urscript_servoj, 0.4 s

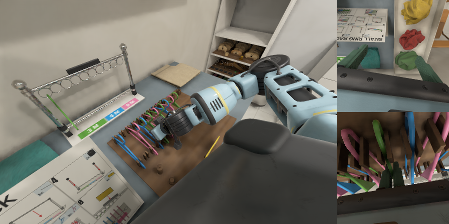R joints 111 54 -114 125 25 -56 84, 506 -208 44, 62 15 -77, -23 97 1, 5. L joints 48 124 11 106 132 -107 21, 314 443 461, 0 0 -100, 0 100 0, 110. Torso joints 378. Base. Head -37 47. Camera 188 -48 539, 54 -41 -73, -61 -80 0
servoj([1.9413, 0.9507, -1.9868, 2.1857, 0.4285, -0.9786, 1.4643]) # right
rq_move(244) # right
servoj([0.8295, 2.1662, 0.1983, 1.8556, 2.3045, -1.8680, 0.3621]) # left
rq_move(0) # left
set_torso([0.378])
set_base([0.000, 0.000, 0.0000])
set_head([-0.6510, 0.8188])

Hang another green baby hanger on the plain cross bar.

servoj([1.9951, 0.9562, -2.0038, 2.2113, 0.4633, -0.9895, 1.4622]) # right
rq_move(255) # right
servoj([0.8321, 2.1682, 0.2003, 1.8513, 2.3066, -1.8717, 0.3601]) # left
set_torso([0.376])
